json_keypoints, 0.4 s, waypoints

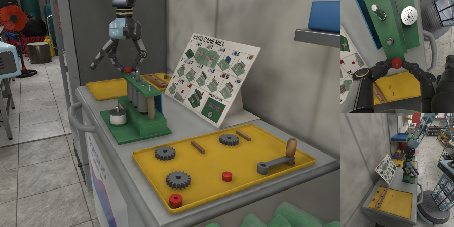R 549 -92 1039, 0 0 -100, -77 63 0, 22, tips 0 -25 176, 30 122 159, 0 20 177, -30 121 160. Base. Camera -67 -924 1286, 65 65 -39, 70 -71 0
{"arm": {"points": [549.5, -92.5, 1159.4, 565.4, -105.8, 1039.3, 532.6, -78.9, 1039.5], "thumb": [0.0, -25.3, 175.6], "index": [30.3, 122.2, 159.0], "middle": [0.0, 20.4, 177.1], "ring": [-30.3, 120.7, 160.1]}, "base": [0.0, 0.0, 0.000]}

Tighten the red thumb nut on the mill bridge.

{"arm": {"points": [549.7, -91.9, 1160.1, 549.6, -105.3, 1040.1, 547.9, -78.6, 1040.1], "thumb": [0.0, -5.9, 168.4], "index": [30.3, 108.2, 168.4], "middle": [0.0, -5.7, 166.0], "ring": [-30.3, 107.7, 168.8]}}
